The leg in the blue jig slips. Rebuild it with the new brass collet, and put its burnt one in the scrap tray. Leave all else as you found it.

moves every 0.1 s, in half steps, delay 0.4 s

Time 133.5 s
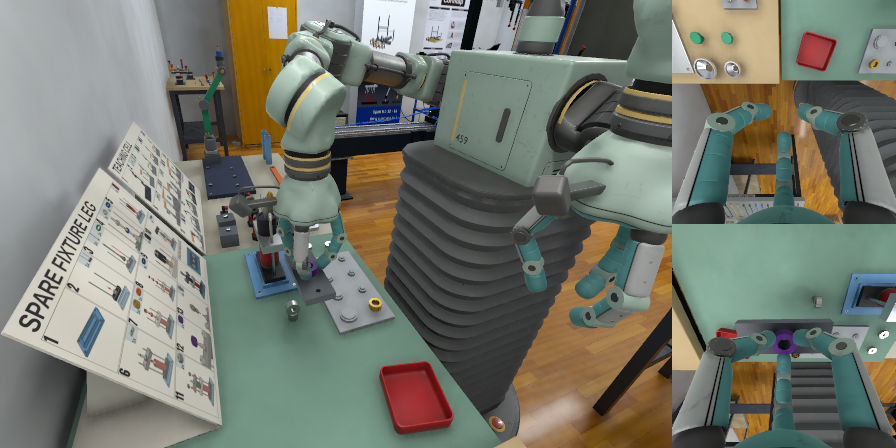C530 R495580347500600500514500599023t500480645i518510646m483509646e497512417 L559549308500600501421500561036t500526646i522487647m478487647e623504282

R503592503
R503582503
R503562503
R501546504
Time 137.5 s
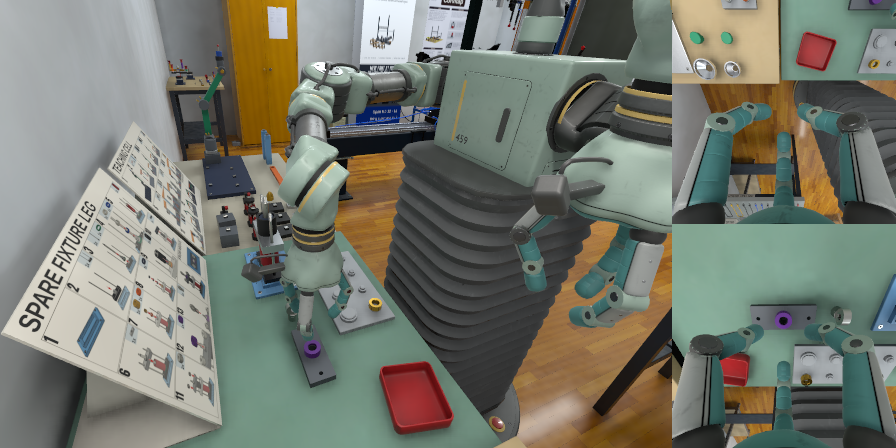C530 R495595346499600500515501599054t500465646i530517647m470517646e497519416 L559549308500600501421500561036t500526646i522487647m478487647e623504282

R448434611500554500500e454466605
R442452622500560500500e457476614
R439464628500564500500
R439468628501566499500
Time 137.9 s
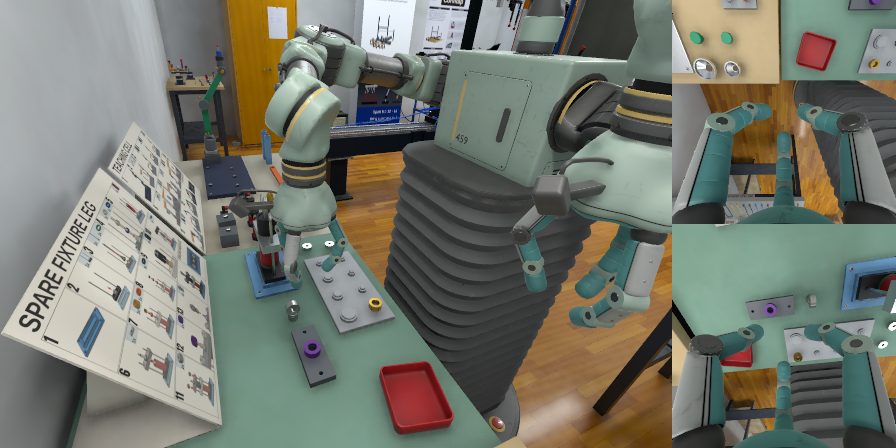C530 R490576357500600500534500594054t500465646i530517647m470517646e491506428 L559549308500600501421500561036t500526646i522487647m478487647e623504282

R438468629501566499500
R439474628501564499500
R444488621500560500500
R454508602500552500500
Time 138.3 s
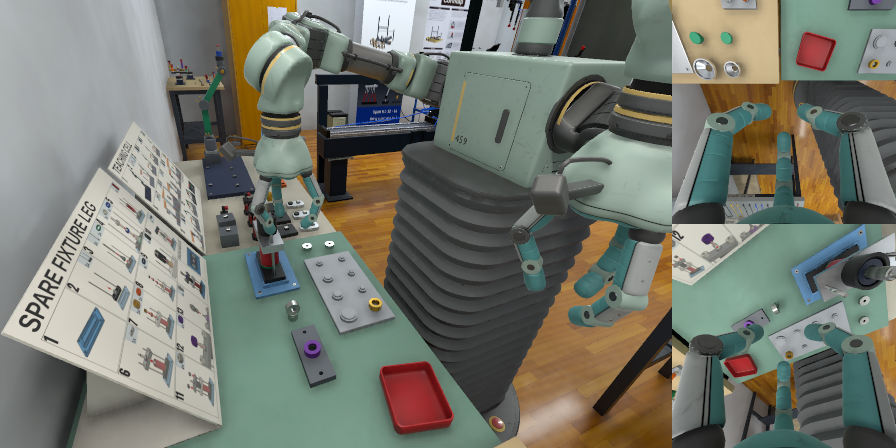C530 R479569379500600499568501574054t500465646i530517647m470517646e483502450 L559549309500600501421500561036t500526646i522487647m478487647e623504282

R470536564501532499500
R487560529501514499500
R498574507
R501570501
